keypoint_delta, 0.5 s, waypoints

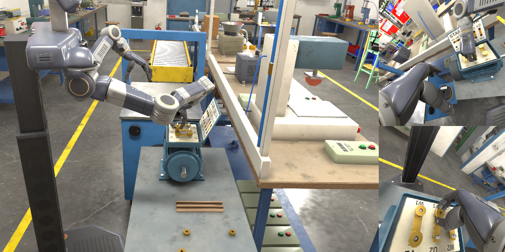R -23 635 1364, 0 100 0, -95 0 31, 20, tips 14 28 125, 23 63 126, 7 64 125, -10 40 65, -22 39 58. L -219 450 1461, 0 100 0, -93 0 -37, 96, tips 15 12 123, 21 -106 124, 4 -106 125, -13 -107 122, -28 -104 102. Base. Camera 1631, 2 42 91, 100 -5 0

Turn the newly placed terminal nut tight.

R500501500471501488528501508t502507498i500498499m500498499r500500496l501501496 L500500500500500500500500500 B500500500
